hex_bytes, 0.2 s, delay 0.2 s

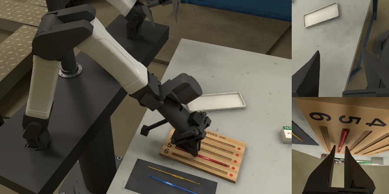R 140 711 510, 66 69 -31, 41 1 91, 17. L 65 542 922, 27 75 -60, -95 30 -5, 75. Camera 738, 0 70 72, 100 0 0

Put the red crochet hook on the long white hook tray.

8008008007FA800803CD1800800800800800800000
